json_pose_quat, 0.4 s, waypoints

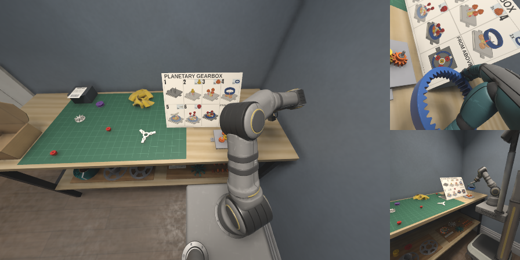R 469 -158 115, 1 0 -100, 82 57 1, 81, tips 12 -21 98, 18 99 98, 3 98 101. Base. Camera 15 156 616, 61 -2 -79, -4 -100 0
{"arm": {"position": [0.469, -0.158, 0.115], "rotation": [0.007, 0.464, 0.886, 0.002], "gripper": 0.081, "thumb": [0.012, -0.021, 0.098], "index": [0.018, 0.099, 0.098], "middle": [0.003, 0.098, 0.101]}, "base": [0.000, 0.000, 0.000]}

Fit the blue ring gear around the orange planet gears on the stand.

{"arm": {"position": [0.423, -0.066, 0.105], "rotation": [0.004, 0.358, 0.934, -0.001], "thumb": [0.012, -0.013, 0.101], "index": [0.017, 0.091, 0.102], "middle": [0.004, 0.090, 0.103]}}
